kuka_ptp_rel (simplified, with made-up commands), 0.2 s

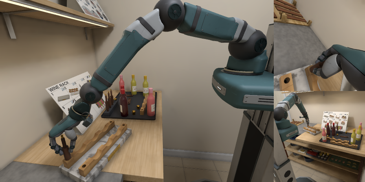R joints -28 66 71 5 1, 681 351 103, 2 3 -100, 89 45 3, 15, tips 15 32 124, 21 62 125, 4 62 124. Torso joints 772. Base. Camera 306 652 462, 28 -90 -34, -96 -28 -4

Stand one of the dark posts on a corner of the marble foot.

GRIP(0.0)
SET_thumb({thumb_x 0.0, thumb_y -4.7, thumb_z 1.5})
SET_index({index_x 0.0, index_y 3.4, index_z 1.2})
SET_middle({middle_x -0.3, middle_y 1.0, middle_z -0.1})
